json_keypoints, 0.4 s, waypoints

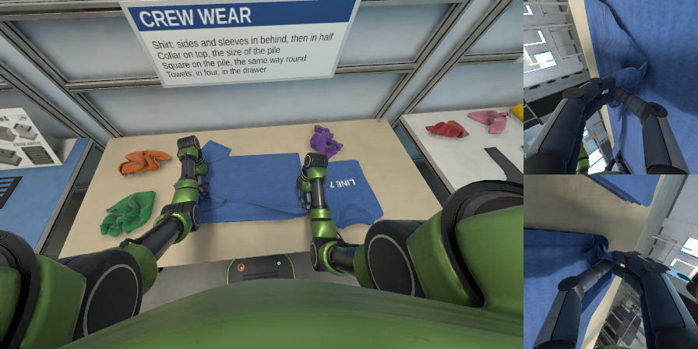R 348 -242 846, -75 0 -66, -62 -34 71, 0, tips 0 -7 146, 12 9 147, -12 8 147. L 469 245 857, -85 -1 -52, 51 -25 -82, 0, tips 0 8 144, 12 -1 147, -12 0 144. Base. Head -6 60. Camera 100 -7 1639, 49 -5 -87, -10 -100 0
{"right": {"points": [438.8, -242.2, 925.0, 354.4, -238.8, 839.1, 342.1, -245.7, 853.3], "thumb": [0.0, -6.8, 146.0], "index": [11.5, 9.0, 146.6], "middle": [-11.5, 8.2, 147.4]}, "left": {"points": [571.7, 245.5, 919.8, 474.5, 242.2, 848.8, 464.4, 247.3, 865.2], "thumb": [0.0, 7.9, 144.0], "index": [11.5, -1.5, 146.5], "middle": [-11.5, 0.4, 144.3]}, "base": [0.0, 0.0, 0.000], "head": [-0.100, 1.052]}

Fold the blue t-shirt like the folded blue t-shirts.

{"right": {"points": [443.8, -242.3, 917.6, 355.5, -239.0, 835.8, 343.8, -245.9, 850.6], "thumb": [0.0, 29.0, 120.8], "index": [11.5, -18.1, 131.8], "middle": [-11.5, -20.8, 130.5]}, "left": {"points": [579.2, 245.6, 904.8, 477.8, 242.0, 839.8, 468.7, 247.2, 856.8], "thumb": [0.0, -22.6, 123.7], "index": [11.5, 25.4, 129.3], "middle": [-11.5, 21.2, 131.1]}, "head": [-0.102, 1.052]}
